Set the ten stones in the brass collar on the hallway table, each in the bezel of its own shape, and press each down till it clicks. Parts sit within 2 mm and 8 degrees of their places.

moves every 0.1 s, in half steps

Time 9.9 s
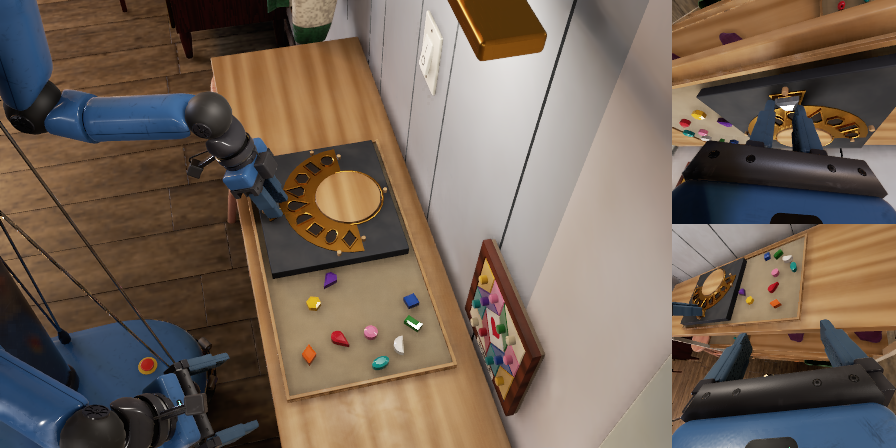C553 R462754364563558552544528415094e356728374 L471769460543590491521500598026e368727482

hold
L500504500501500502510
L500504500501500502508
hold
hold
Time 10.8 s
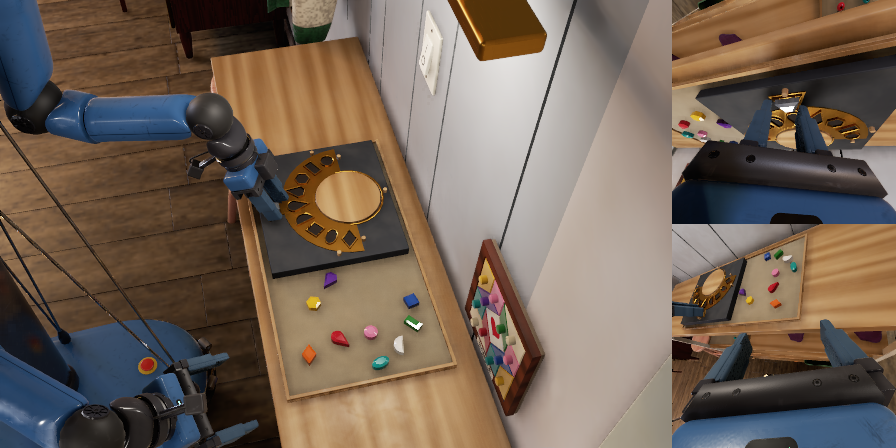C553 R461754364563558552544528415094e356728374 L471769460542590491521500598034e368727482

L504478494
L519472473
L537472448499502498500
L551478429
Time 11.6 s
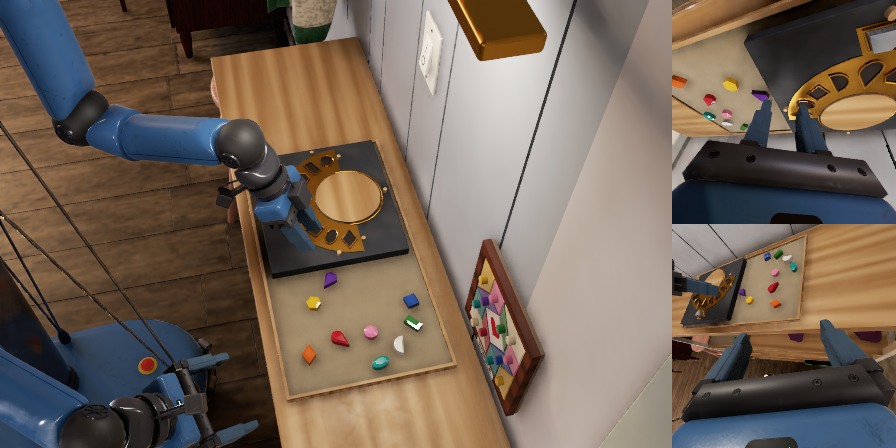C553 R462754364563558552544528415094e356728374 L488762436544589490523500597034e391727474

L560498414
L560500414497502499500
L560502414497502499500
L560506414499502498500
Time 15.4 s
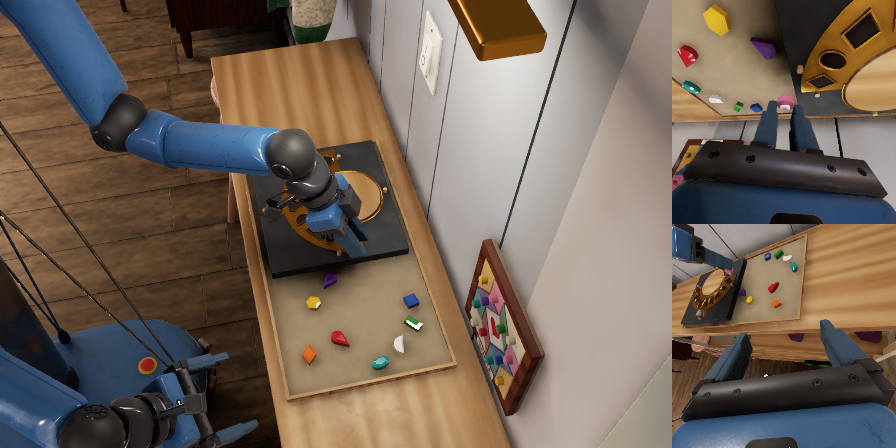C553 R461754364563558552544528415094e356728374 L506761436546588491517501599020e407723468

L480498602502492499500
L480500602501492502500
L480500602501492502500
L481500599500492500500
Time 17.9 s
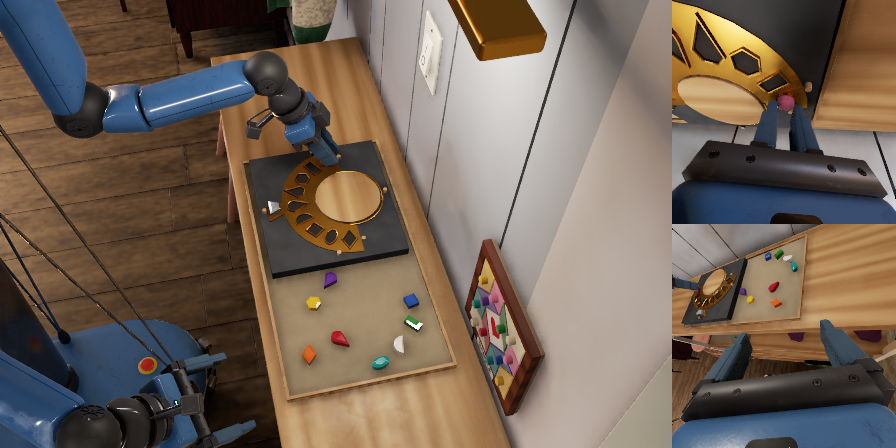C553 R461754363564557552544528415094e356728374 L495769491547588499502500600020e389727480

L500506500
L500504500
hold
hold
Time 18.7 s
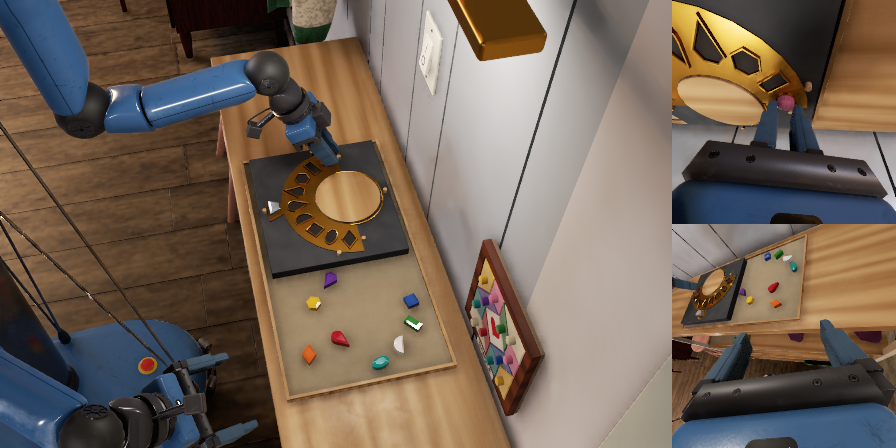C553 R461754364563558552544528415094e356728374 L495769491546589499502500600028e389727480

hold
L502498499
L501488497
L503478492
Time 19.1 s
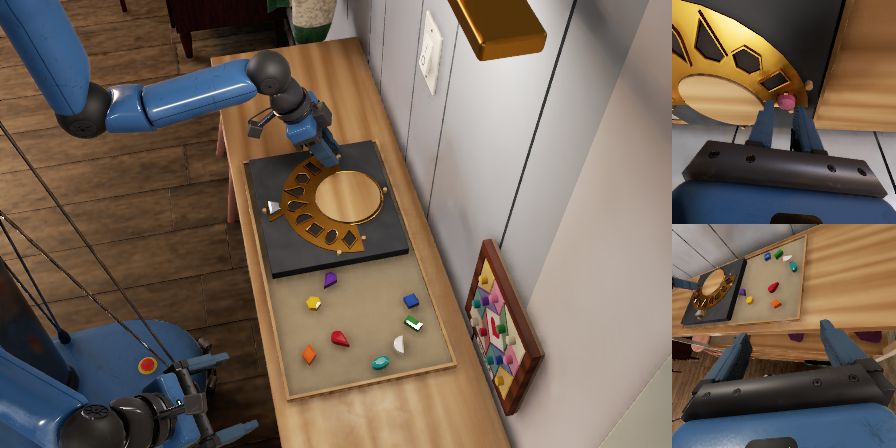C553 R461754364563558552544528415094e356728374 L495768491546589500502499600027e389727480

L514472470499494498500
L525472446500490500500
L536480426500486500500
L542488413500484500500
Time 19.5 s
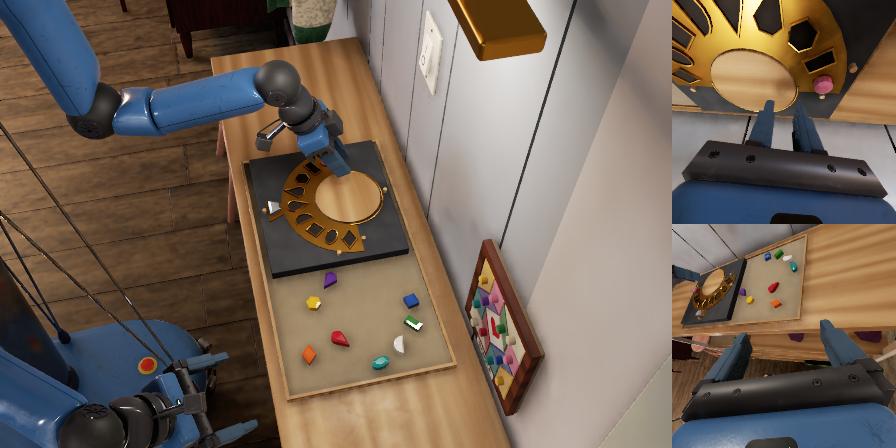C553 R461754364563558552544528415094e356728374 L500763480546589503495500600027e394727479

L544494408500484500500
L544494408497484499500
L542496409497484499500
L542498409499484498500
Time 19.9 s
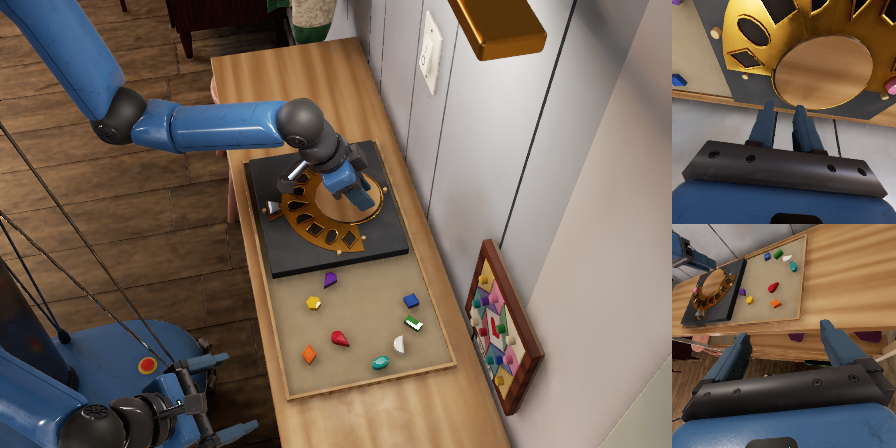C553 R462754364563558552544528415094e356728374 L510762460546588508482500598027e406724473

L543498411499484498500
L544500408500484500500
L544502408500486500500
L542502409499486498500
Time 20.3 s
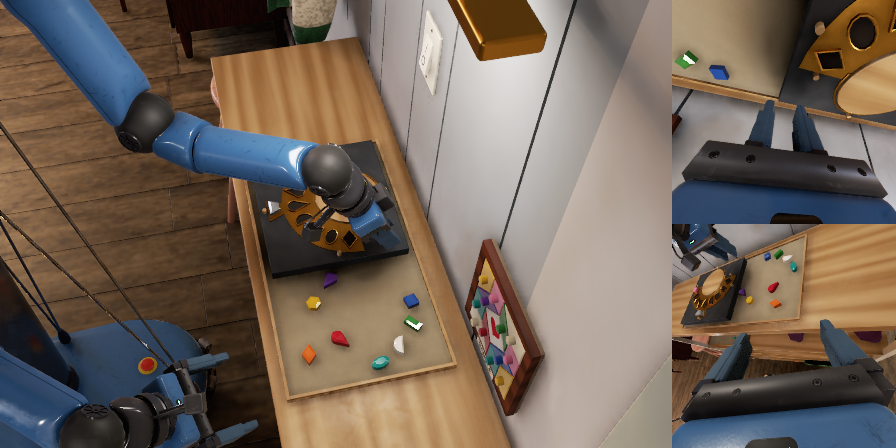C553 R461754364563558552544528415094e356728374 L521762438545588515469500595027e420718463

L542504409499484498500
L541508411500484500500
L537520422498486501500
L528530438497490499500
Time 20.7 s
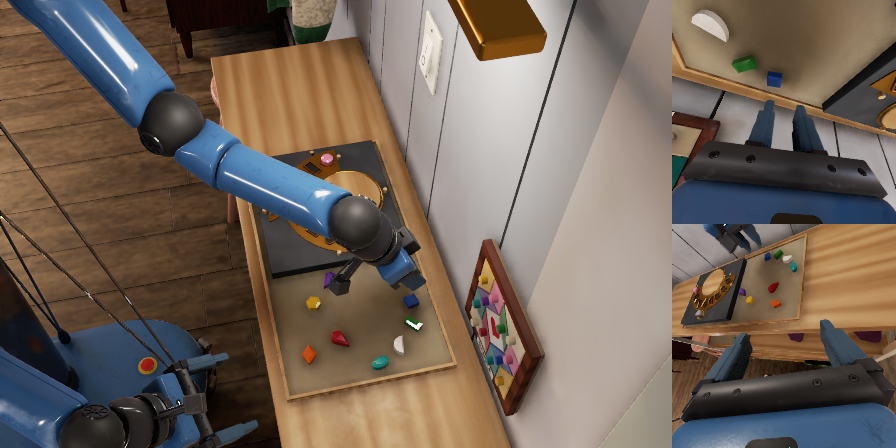C553 R461754364563558552544528415094e356728374 L529765421543588519459500591027e434704449

L516530465500494500500
L504526490500498500500
L498516501
hold
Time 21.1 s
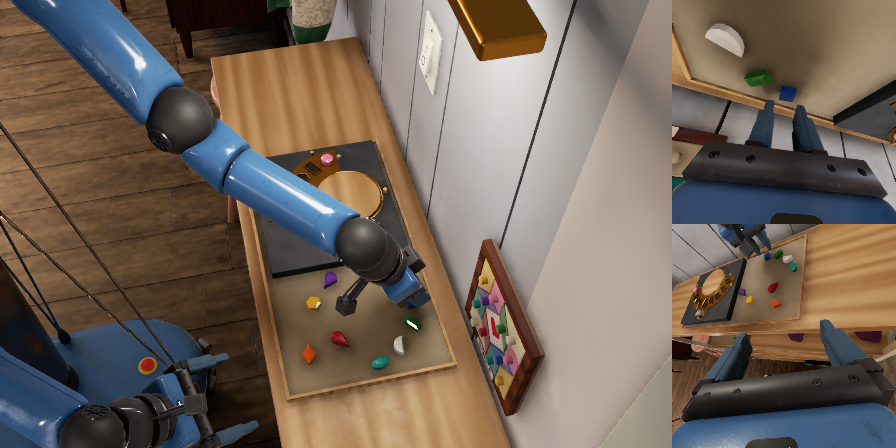C553 R461754364563558552544528415094e356728374 L531770416543588520457500590027e439698444

hold
hold
L501508502
L501516502
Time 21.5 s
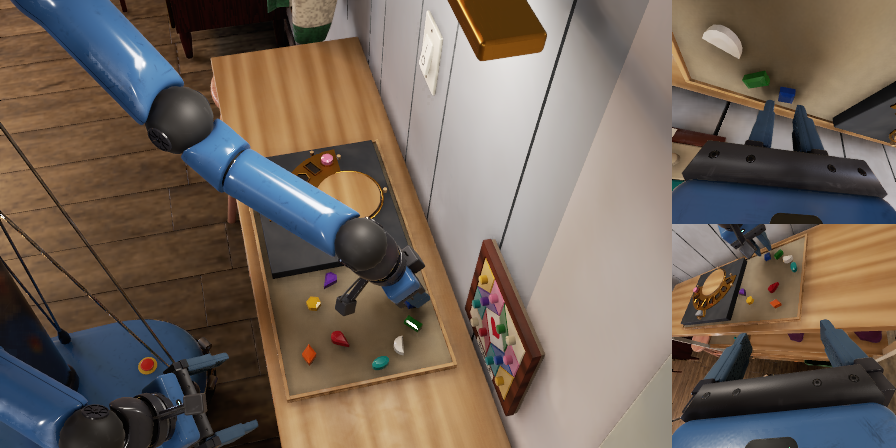C553 R461754364563558552544528415094e356728374 L531771417543588520457500590027e439697444

L500516500
L500512500
L500508500
hold
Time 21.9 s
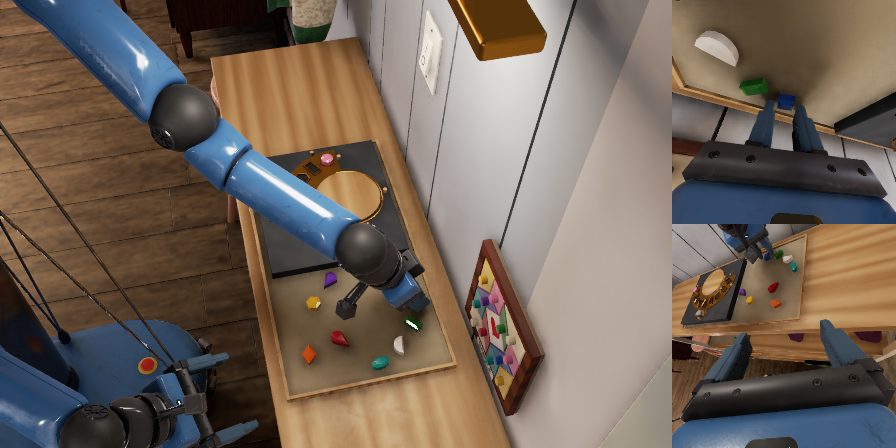C553 R461754364563558552544528415094e356728374 L531774417543588520457500590027e441696443

hold
hold
L498500501500500500472
hold
hold
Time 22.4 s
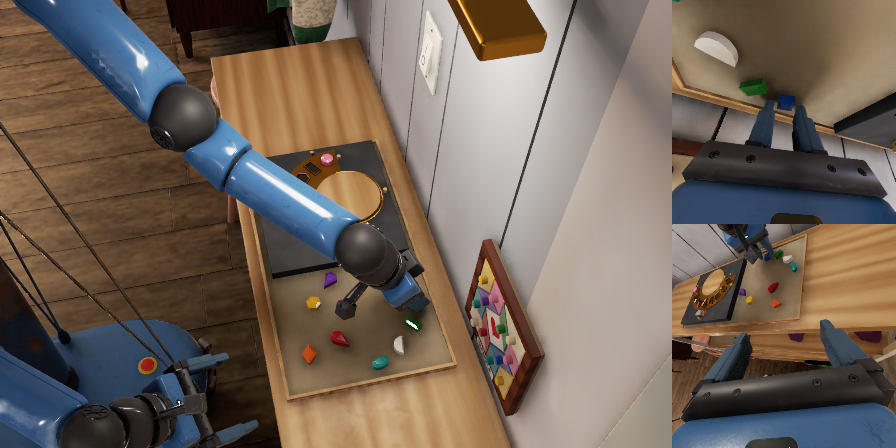C553 R461754364563558552544528415094e356728374 L531774417543588520457500590027e441696443

hold
hold
hold
L500492500
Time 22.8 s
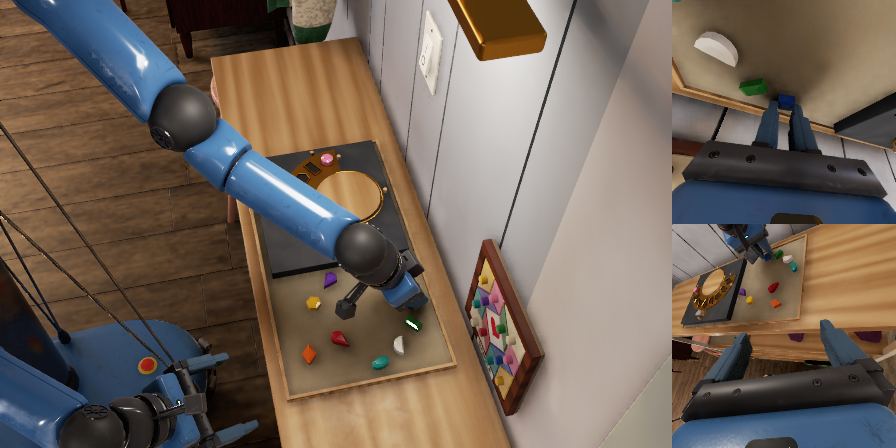C553 R461754364563558552544528415094e356728374 L531774417543588520457500590018e441696443

L500480500
L493468505500504500500
L484460513500512500500
L476456521500518500500
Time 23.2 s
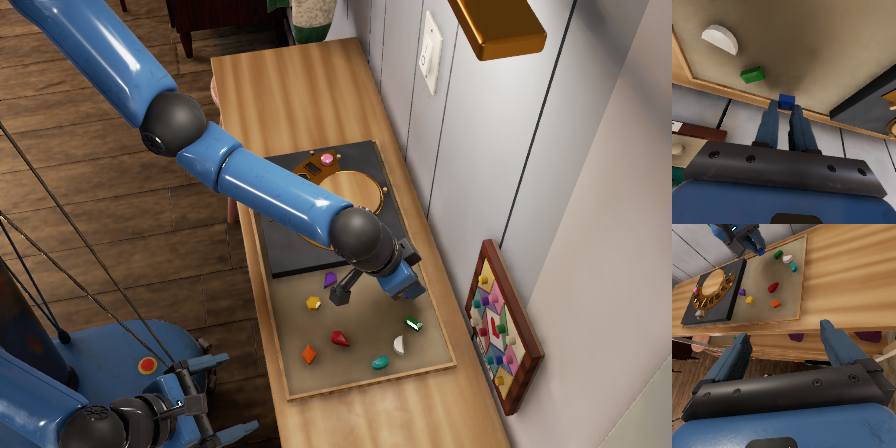C553 R462754363563558552544528415094e356728374 L529767418544588517462501593018e436703447

L465462530500528500500
L450474540500538500500
L439484547500546500500
L430488555500554500500
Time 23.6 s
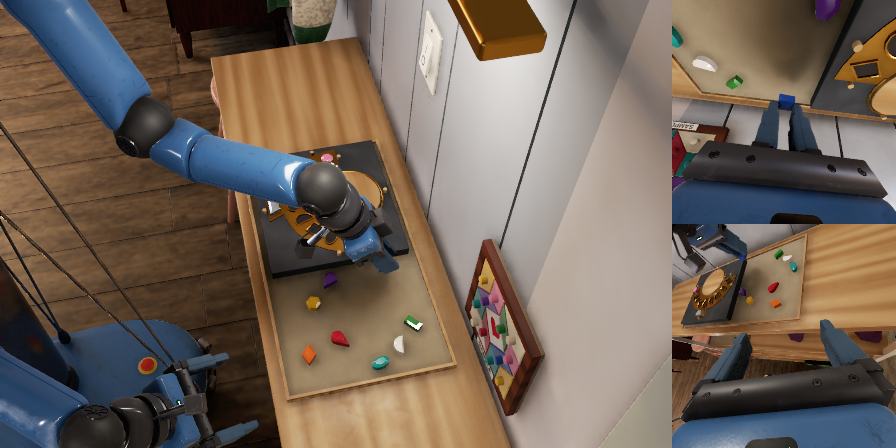C553 R461754364563558552544528415094e356728374 L517761427548588503492501600018e421716459

L418494564502564499500
L412500569502568499500
L411502567500568500500
L418510563500564500500
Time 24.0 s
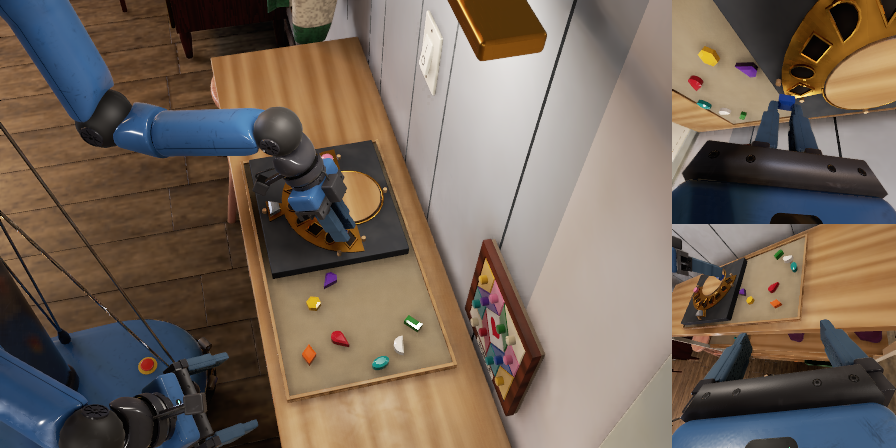C553 R461754364563558552544528415094e356728374 L499761442544588480541500591018e400726473

L426518557500558500500
L451524538500540500500
L477528518500518500500
L493522505
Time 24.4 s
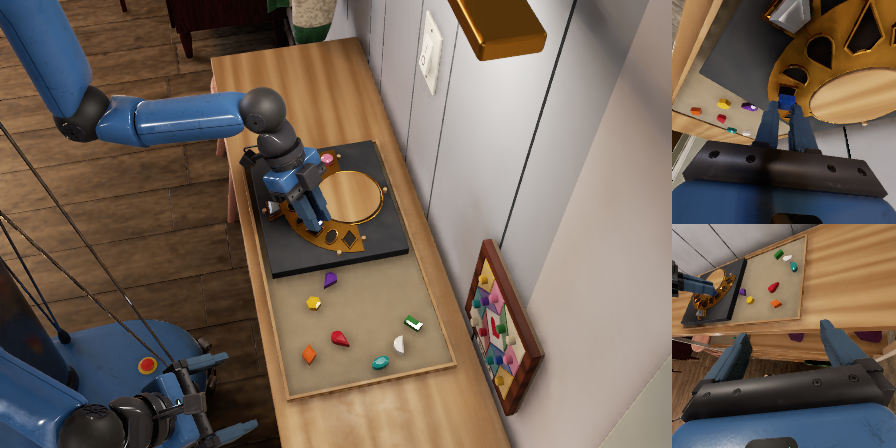C553 R461754364563558552544528415094e356728374 L489766448538588470562500579018e389727478

hold
hold
hold
L498504501
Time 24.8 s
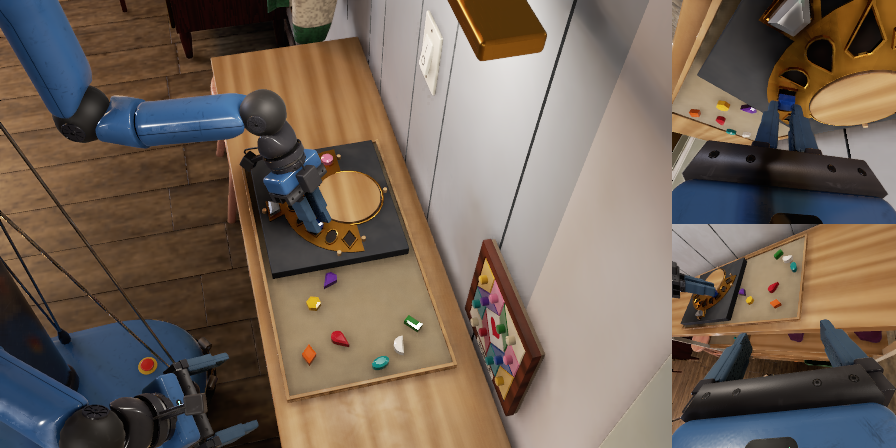C553 R461754364563558552544528415094e356728374 L490767448538588470561500579018e389727478

L500508500501502502500
L500510500
L500512500500500500500
L500516500
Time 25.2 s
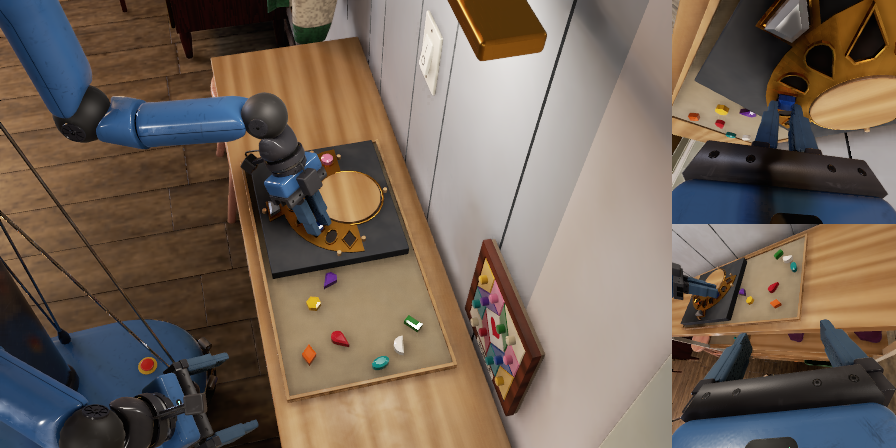C553 R461754364563558552544528415094e356728374 L489769448537588470562500578018e389727478

L500522500
L500524500
hold
L500516500
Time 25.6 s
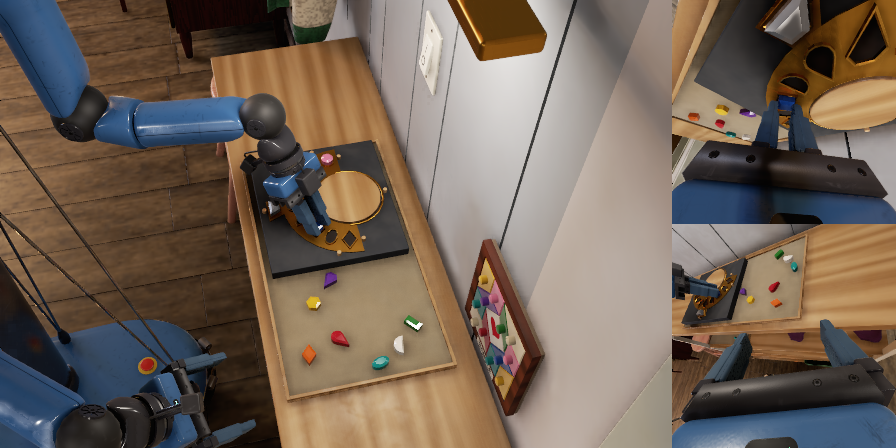C553 R461754364564557552544528415094e356728374 L489769448538587470562500578018e389727478

L500506500
L500504500
hold
hold
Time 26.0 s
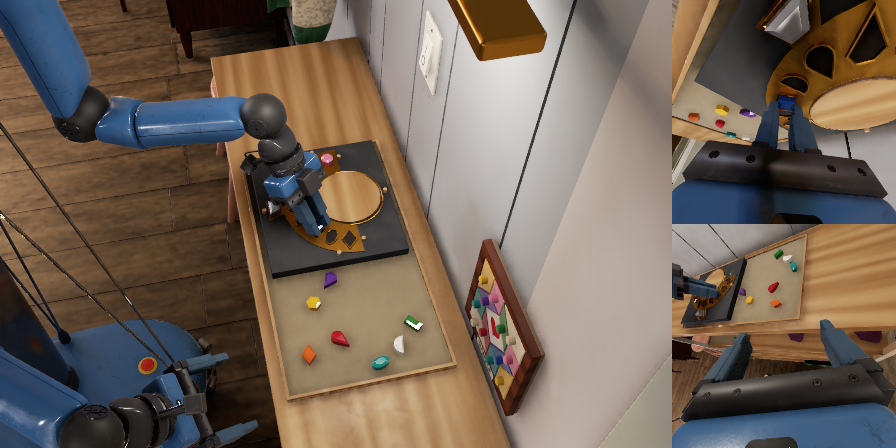C553 R461754364563558552544528415094e356728374 L489769448538588470562500578018e389727478

hold
L500504500501500502510
hold
hold
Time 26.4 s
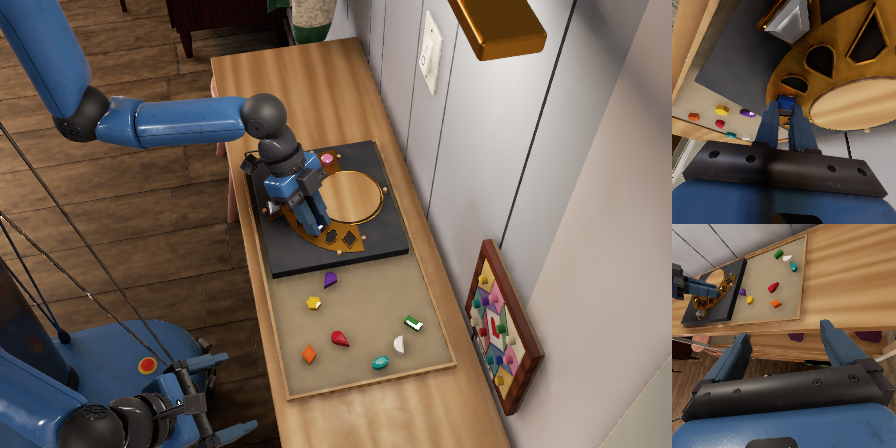C553 R461754364563558552544528415094e356728374 L489769448537588470562500578024e389727478

hold
L502498499
L501486497
L501474491
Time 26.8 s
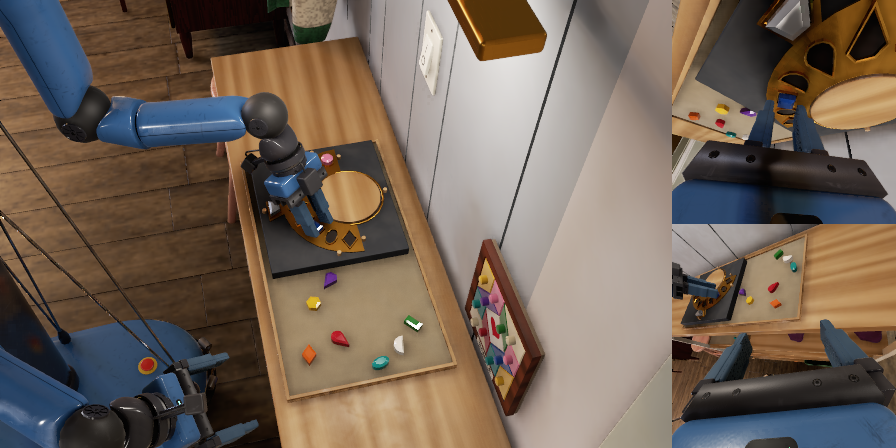C553 R461754364563558552544528415094e356728374 L490767448537588470562501578028e389727478

L505468465500504500500
L512470434501508502500
L517480411503510501500
L518490397503512501500
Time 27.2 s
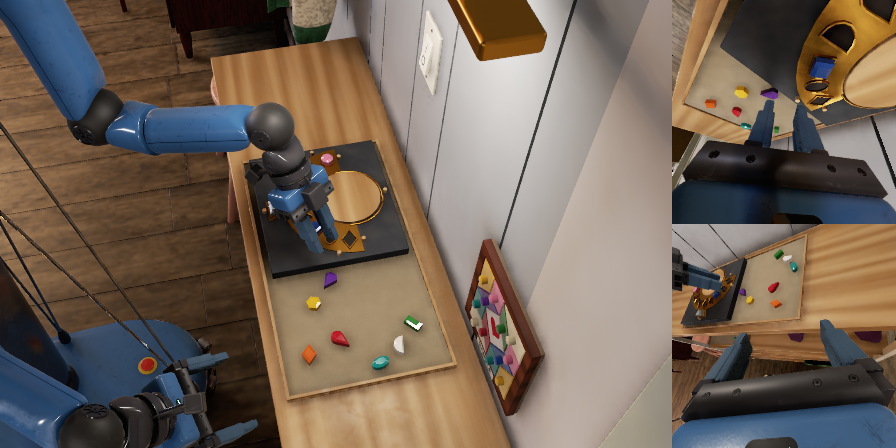C553 R461754364563558552544528415094e356728374 L492762433535589469567500575028e396726475

L518496393501512502500
L518498393501512502500
L519502395501512502500
L518508397500512500500
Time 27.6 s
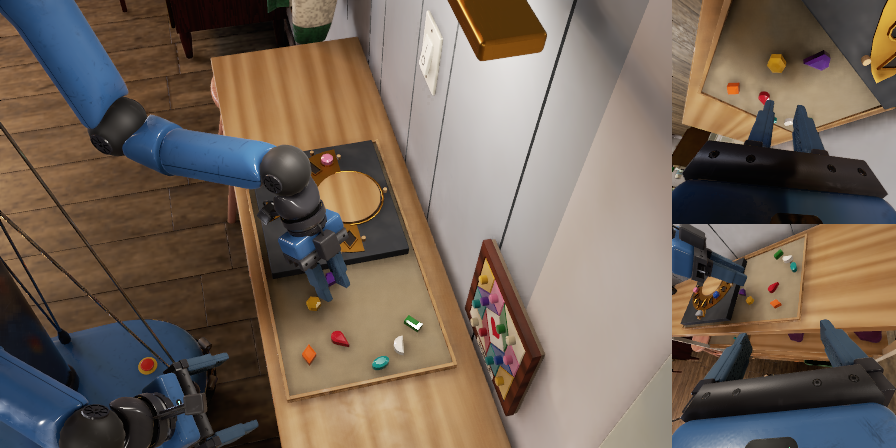C553 R461754364563558552544528415094e356728374 L497762409531589467573500568028e407723466

L516520409500510500500
L511532428500508500500
L506534458500506500500
L503528486
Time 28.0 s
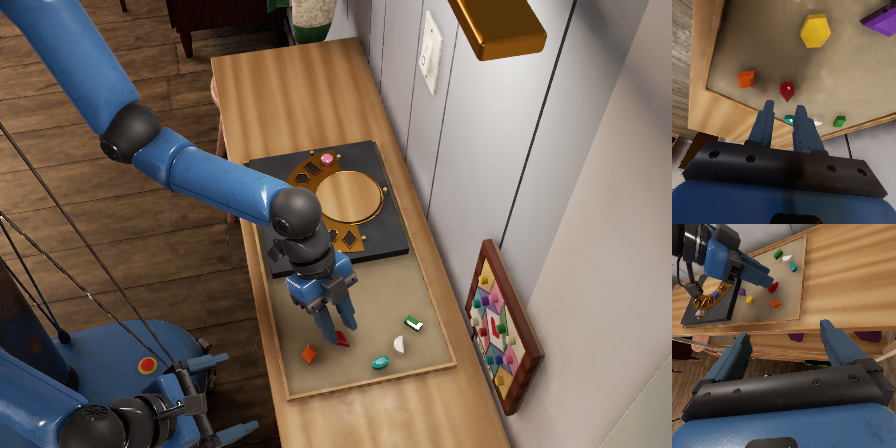C553 R462754363563558552544528415094e356728374 L499769395528590466577500564028e414719458

L500516500
hold
hold
hold
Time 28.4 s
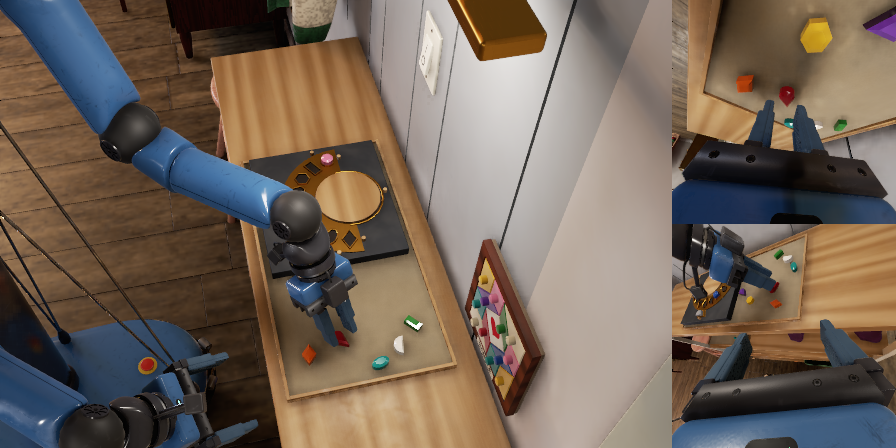C553 R461754364563558552544528415094e356728374 L499770396529590466577500564028e414719458

L500508500
L501514502501500502500
L501516502
L500514500
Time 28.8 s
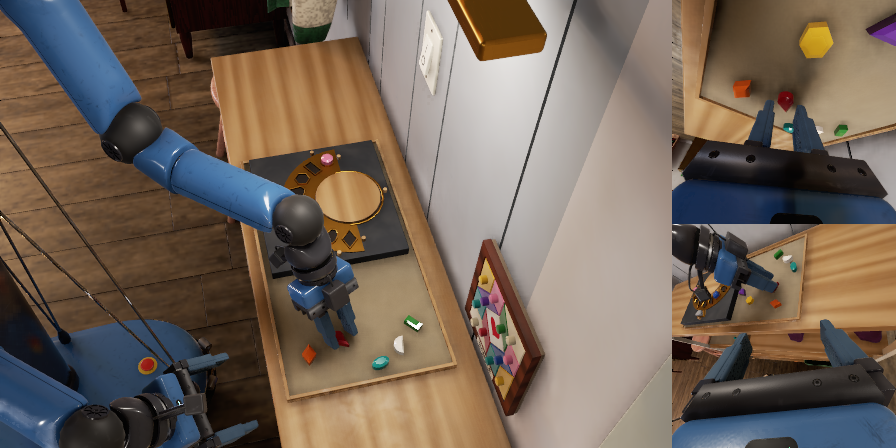C553 R461754364563558552544528415094e356728374 L499773396528590466577500564028e415719458

L498510501
hold
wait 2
L500498500500500500472
hold
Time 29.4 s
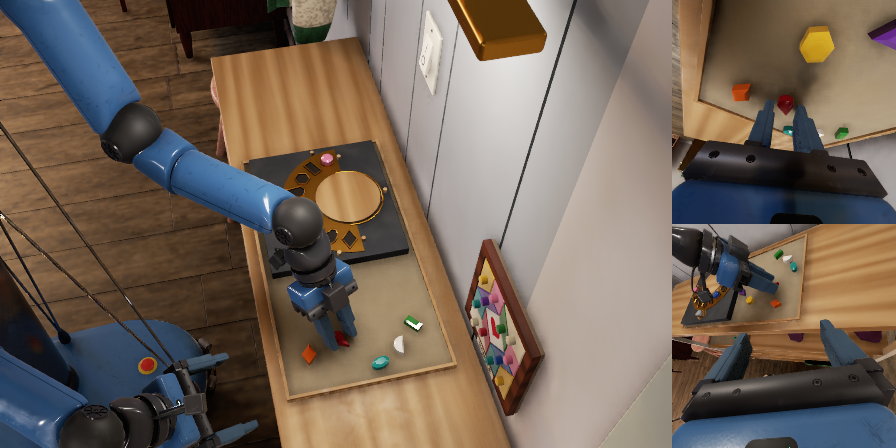C553 R461754364563558552544528415094e356728374 L499774396528590466577500564028e415719458

hold
hold
hold
hold
L500494500
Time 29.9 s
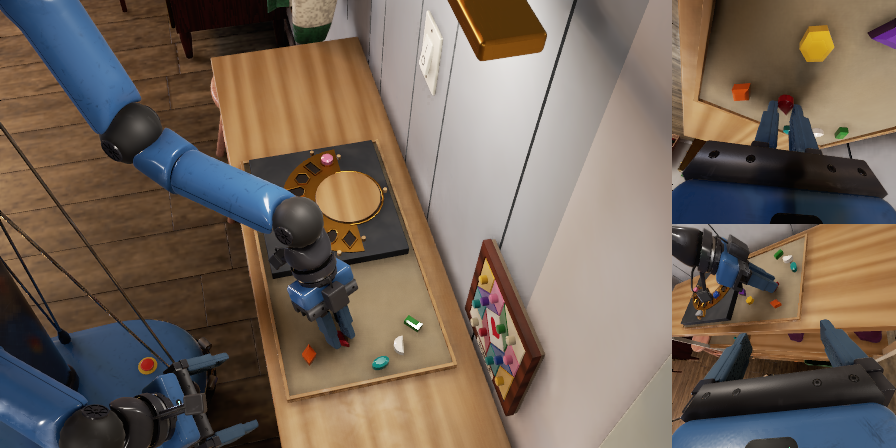C553 R461754364563558552544528415094e356728374 L499774396528590466577500564019e415719458

L500482500
L496466510500496500500
L491448530500488500500
L484448554500480500500
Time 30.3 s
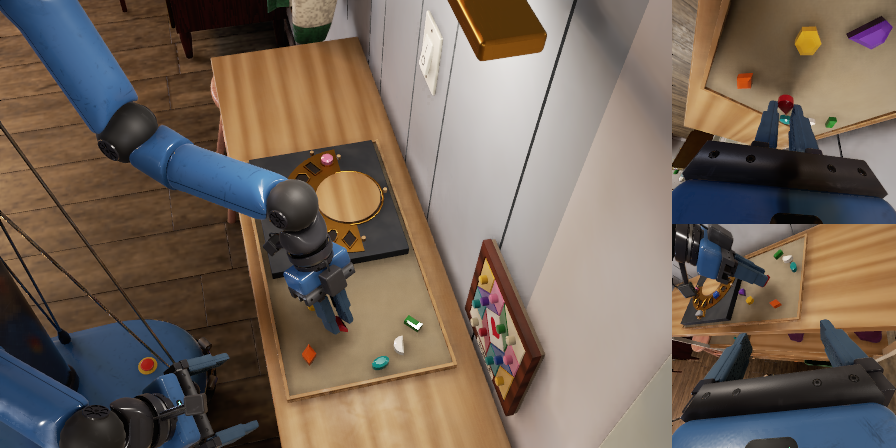C553 R462754363563558552544528415094e356728374 L498767399529590467574500567019e413720460

L479464578500470500500
L475480595500464500500
L472488598500464500500
L474494600500464500500
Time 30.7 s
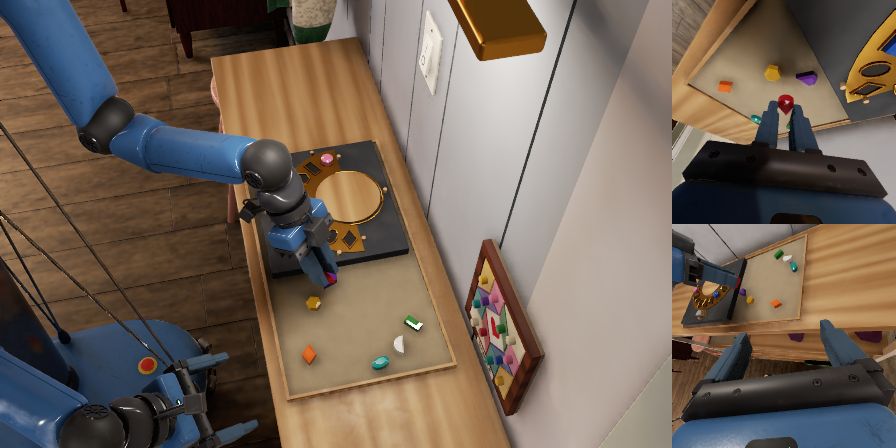C553 R461754364563558552544528415094e356728374 L492761420537590476553501585019e402725468

L474498598500462500500
L474500598500462500500
L472500598501462502500
L472502598501464502500
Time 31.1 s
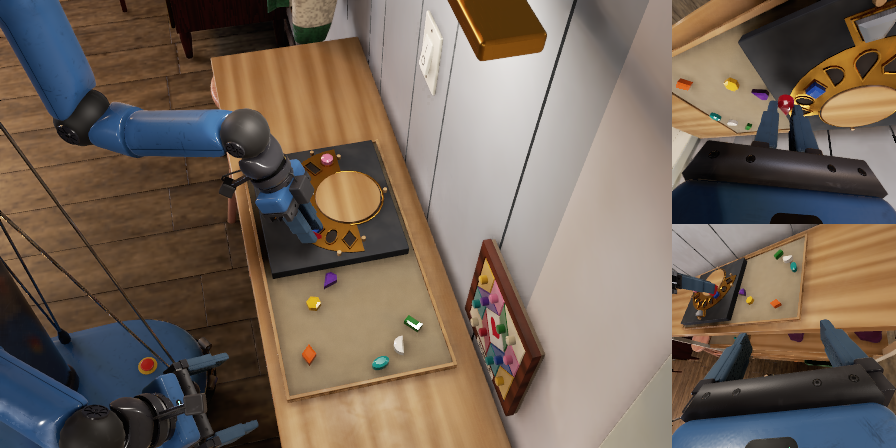C553 R461754364563558552544528415094e356728374 L486761442542590487527501596019e390727476

L474504598502464499500
L475510591500464500500
L478516583500468500500
L484522561502476499500
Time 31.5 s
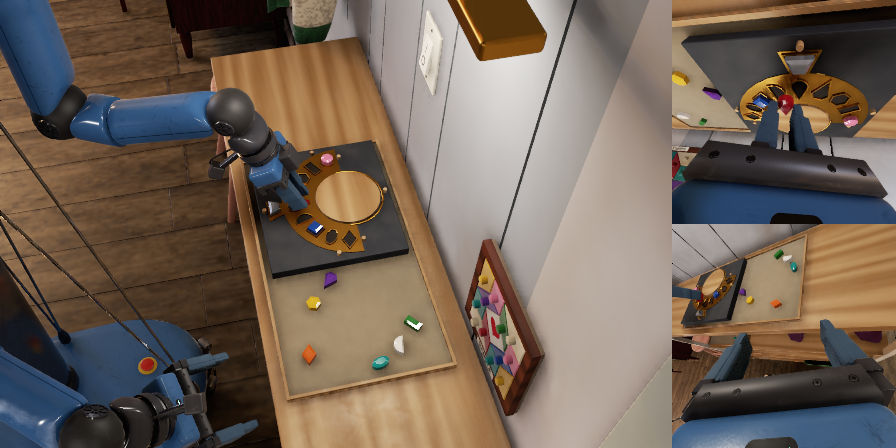C553 R461754364563558552544528415094e356728374 L481763461544590498502501600019e379728479

L492526532502488499500
L498520510
L498508501
hold
